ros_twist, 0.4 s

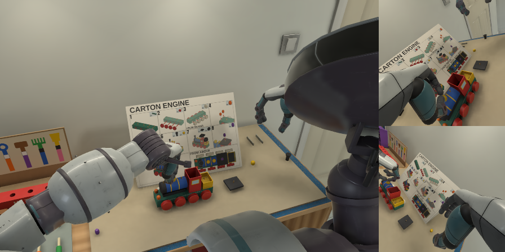R 653 -238 254, -3 6 -100, 91 41 -1, 60, tips 21 18 153, 34 98 155, 9 98 155. L 642 126 122, 6 -5 -100, -86 50 -8, 0, tips 24 -44 133, 27 -67 136, 9 -54 93. Base. Camera -66 326 822, 78 -28 -56, -33 -94 2

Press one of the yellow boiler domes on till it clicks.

right_twist: {linear: {x: 0.000, y: 0.000, z: 0.000}, angular: {x: 0.00, y: 0.00, z: 0.00}}
right_gripper: {position: 0.060}
right_thumb: {thumb_x: 0.000, thumb_y: 0.000, thumb_z: 0.000}
right_index: {index_x: 0.000, index_y: 0.000, index_z: 0.000}
right_middle: {middle_x: 0.000, middle_y: 0.000, middle_z: 0.000}
left_twist: {linear: {x: 0.001, y: -0.001, z: -0.010}, angular: {x: 0.00, y: 0.00, z: 0.00}}
left_gripper: {position: 0.000}
left_thumb: {thumb_x: 0.000, thumb_y: -0.013, thumb_z: 0.000}
left_index: {index_x: 0.000, index_y: 0.000, index_z: 0.000}
left_middle: {middle_x: 0.000, middle_y: 0.000, middle_z: 0.000}
cmd_vel: {linear: {x: 0.000, y: 0.000}, angular: {z: 0.000}}
